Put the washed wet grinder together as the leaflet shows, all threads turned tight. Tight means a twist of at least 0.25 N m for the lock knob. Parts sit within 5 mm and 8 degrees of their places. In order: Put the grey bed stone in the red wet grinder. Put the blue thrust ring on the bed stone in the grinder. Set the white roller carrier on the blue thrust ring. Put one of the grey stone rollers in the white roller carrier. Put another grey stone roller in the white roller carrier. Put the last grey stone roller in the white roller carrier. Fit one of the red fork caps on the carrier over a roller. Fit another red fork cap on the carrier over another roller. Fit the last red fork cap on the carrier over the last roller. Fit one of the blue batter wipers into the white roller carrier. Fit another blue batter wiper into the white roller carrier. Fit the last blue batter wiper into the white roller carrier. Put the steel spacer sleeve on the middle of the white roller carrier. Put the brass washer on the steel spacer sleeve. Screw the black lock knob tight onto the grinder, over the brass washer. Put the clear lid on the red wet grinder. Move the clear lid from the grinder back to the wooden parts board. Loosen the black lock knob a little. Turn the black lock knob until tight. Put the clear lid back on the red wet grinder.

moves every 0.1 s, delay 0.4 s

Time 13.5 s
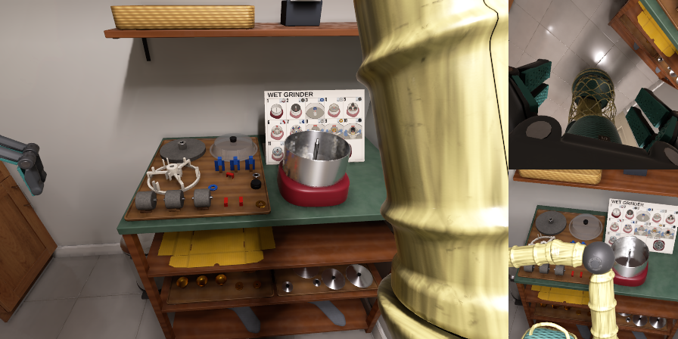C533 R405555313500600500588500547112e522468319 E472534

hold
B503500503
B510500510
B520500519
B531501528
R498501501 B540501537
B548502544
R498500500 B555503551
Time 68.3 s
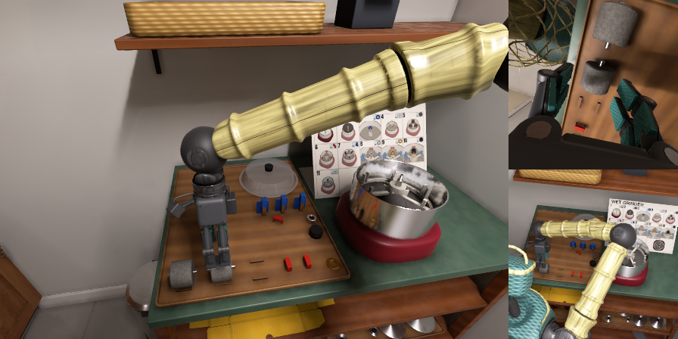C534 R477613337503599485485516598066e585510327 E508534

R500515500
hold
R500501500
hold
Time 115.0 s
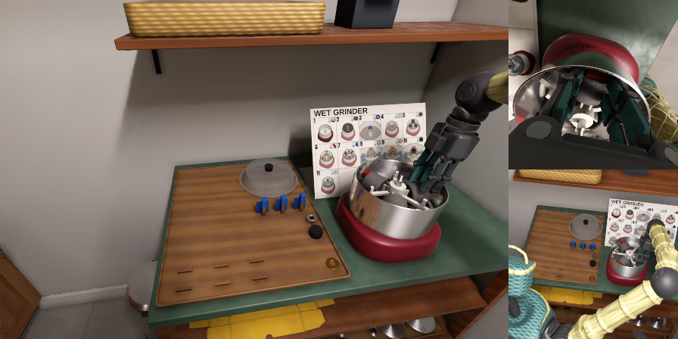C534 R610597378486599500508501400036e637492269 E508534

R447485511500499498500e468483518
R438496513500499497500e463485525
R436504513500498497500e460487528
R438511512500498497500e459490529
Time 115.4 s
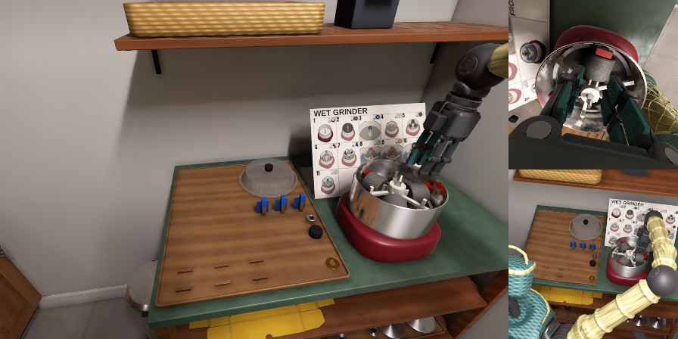C534 R603583380487599500508502400036e633488267 E508534

R439515512500498497500e458494530
R439519512501498497500e458497531
R441523512501498497500e457500532
R445529512501498497500e458504532
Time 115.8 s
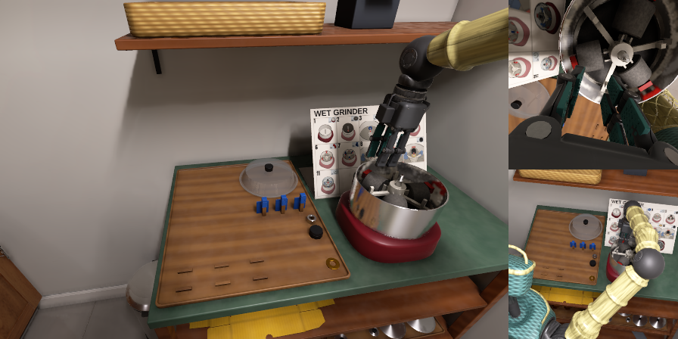C534 R580582384491600500511501401036e618481277 E508534

R451534511501499498500e461508532
R463536508501499498500e469510528
R475535505
R487529502
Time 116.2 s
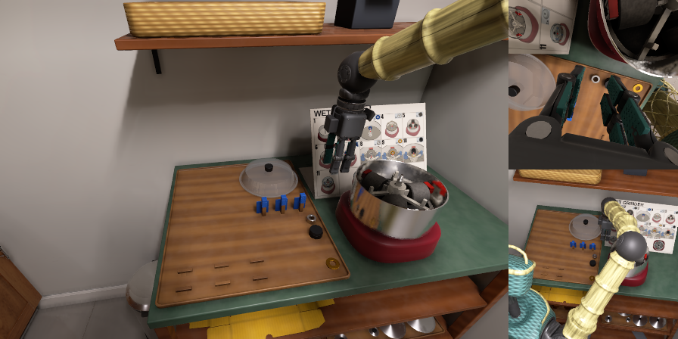C534 R550592390498600500514500401036e598479291 E508534

R495521501
R499510500
R500503500
R500500500500500500500
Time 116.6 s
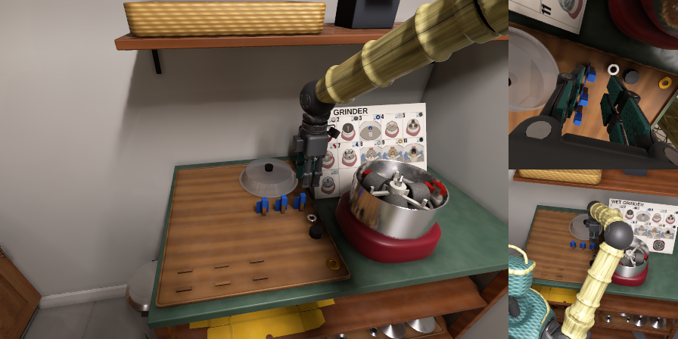C534 R536605393501600500515500401036e584483303 E508534

hold
R500501500500500500493
R500508500500501500500
R500516499
R500520500500501500500e499508509
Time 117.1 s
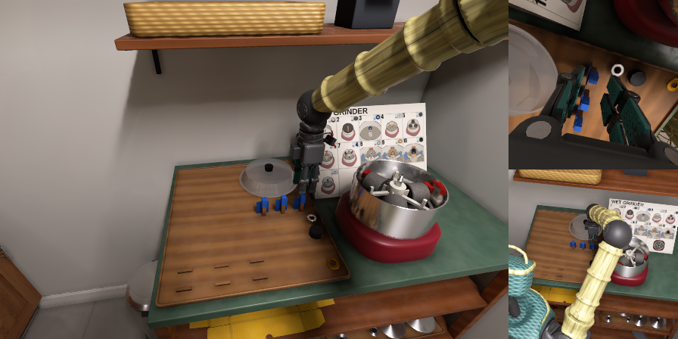C534 R535611394500600500515500401036e582485306 E508534

R500519500e500509509
R500515500
R500509500
R499504500
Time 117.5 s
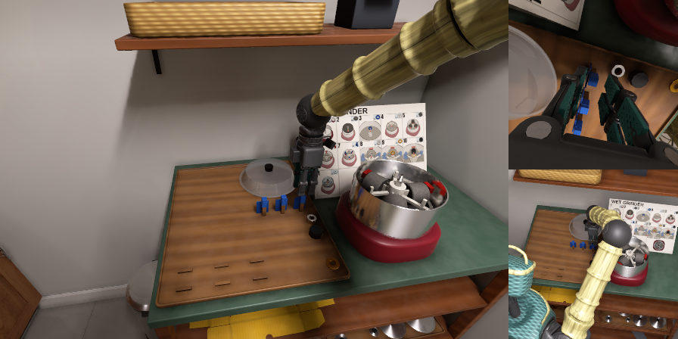C534 R535615394500600500514500401029e581486308 E508534

R500501499
hold
R500499500
R499499500500500500471
